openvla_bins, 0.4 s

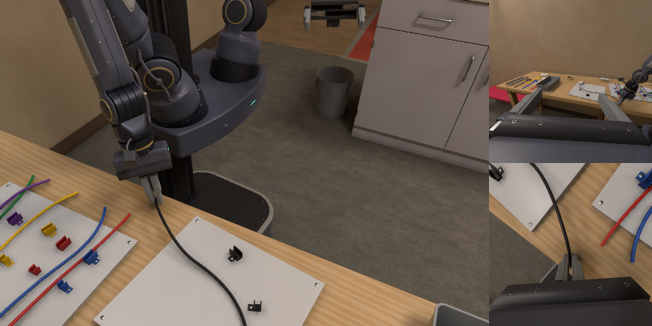R -195 77 844, 17 86 47, -96 25 -11, 5. L 205 -320 880, -17 69 -70, -98 -5 19, 110. Camera 1429, 1 -76 -65

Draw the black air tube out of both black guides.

128 128 129 128 127 127 50 128 128 128 128 128 128 255
